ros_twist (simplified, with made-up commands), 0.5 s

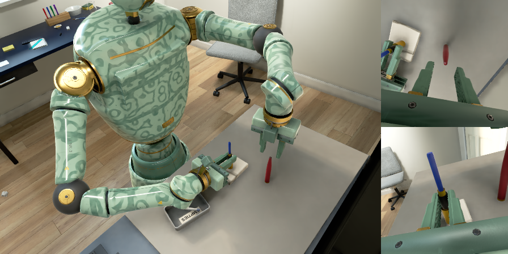R 460 3 75, 3 98 -17, 100 -3 0, 13. L 576 41 159, -2 -1 -100, 98 21 -2, 36. Base. Camera 813 -428 741, -57 46 -68, 70 70 -11

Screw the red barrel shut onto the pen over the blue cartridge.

right_twist: {linear: {x: 0.000, y: 0.000, z: 0.000}, angular: {x: 0.00, y: 0.00, z: 0.00}}
right_gripper: {position: 0.008}
left_twist: {linear: {x: 0.002, y: 0.005, z: -0.036}, angular: {x: 0.00, y: 0.00, z: 0.00}}
left_gripper: {position: 0.036}
cmd_vel: {linear: {x: 0.000, y: 0.000}, angular: {z: 0.000}}
